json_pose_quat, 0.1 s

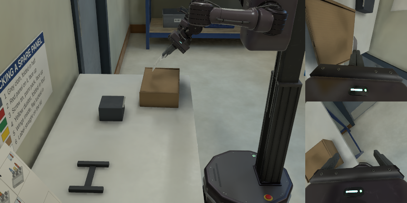R 427 -343 998, 42 0 -91, -45 -87 -21, 110. L 511 -27 1028, 71 -2 -71, 71 -1 71, 0. Base. Camera 514 1660 1714, 3 -87 -50, -100 -3 0
{"right": {"position": [0.427, -0.343, 0.998], "rotation": [0.056, -0.943, 0.253, -0.208], "gripper": 0.110}, "left": {"position": [0.511, -0.027, 1.028], "rotation": [0.275, 0.659, 0.647, 0.266], "gripper": 0.000}, "base": [0.000, 0.000, 0.000]}

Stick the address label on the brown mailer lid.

{"right": {"position": [0.427, -0.342, 0.999]}, "left": {"position": [0.508, -0.023, 1.005], "rotation": [0.278, 0.666, 0.640, 0.263]}}
